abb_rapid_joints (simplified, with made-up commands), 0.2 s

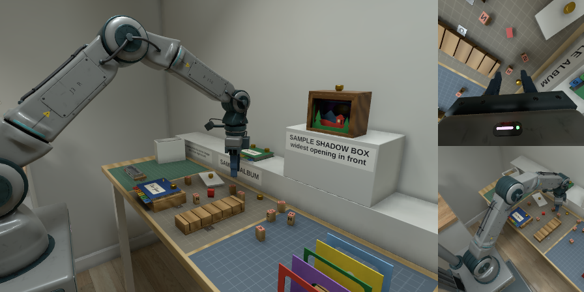R joints -11 42 -8 80 7 58 45, 655 58 106, 0 0 -100, 70 72 0, 42. Torso joints 474. Base. Camera 198 -605 408, 50 83 -26, 86 -52 -2
MoveAbsJ [-10.7,42.0,-8.4,80.2,6.9,58.4,44.9], v10, fine, tool0;
g_MoveTo 42.0;
Set_torso [474.2];
Set_base [0.0,0.0,0.0];

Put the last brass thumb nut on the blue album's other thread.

MoveAbsJ [-3.2,49.8,-1.5,67.1,1.5,62.9,16.2], v300, fine, tool0;
